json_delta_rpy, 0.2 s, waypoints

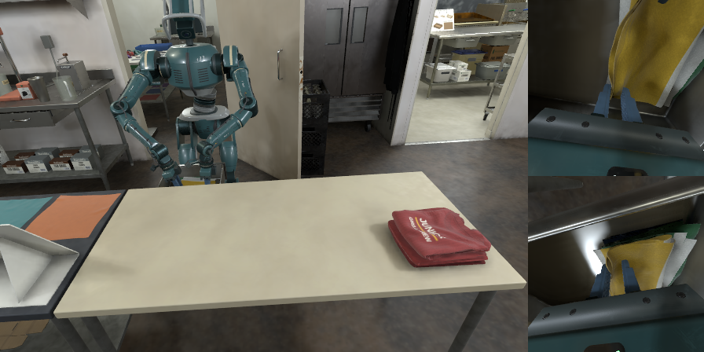R 484 -70 714, 1 26 -97, -100 0 -1, 22. L 496 71 718, 0 -9 -100, -100 0 0, 19. Base. Camera 1708 356 1524, -85 0 -53, 2 100 -5

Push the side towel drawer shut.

{"right": {"position": {"x": 7.9, "y": -0.4, "z": 11.5}, "rotation": {"roll": -0.3, "pitch": 0.0, "yaw": 0.0}, "grip": 0.21}, "left": {"position": {"x": 6.5, "y": -0.2, "z": 8.5}, "rotation": {"roll": 0.4, "pitch": 0.0, "yaw": 0.0}, "grip": 0.20}}
